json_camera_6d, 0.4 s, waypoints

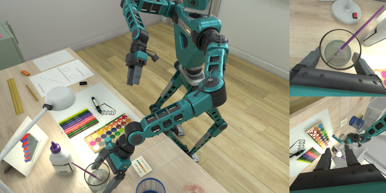R -50 -62 878, -15 98 -17, 55 -6 -83, 41. L -150 284 723, -57 79 24, -53 -57 62, 94. Camera 751, 0 -74 -68
{"right": {"position": [-0.050, -0.062, 0.878], "rotation": [0.822, 0.213, 0.528, 0.550, -0.062, -0.833], "gripper": 0.041}, "left": {"position": [-0.150, 0.284, 0.723], "rotation": [-0.627, -0.222, -0.747, -0.534, -0.575, 0.620], "gripper": 0.094}}

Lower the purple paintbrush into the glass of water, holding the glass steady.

{"right": {"position": [-0.050, -0.062, 0.878], "rotation": [0.822, 0.214, 0.528, 0.550, -0.062, -0.833], "gripper": 0.041}, "left": {"position": [-0.144, 0.275, 0.720], "rotation": [-0.627, -0.222, -0.747, -0.534, -0.575, 0.620], "gripper": 0.094}}
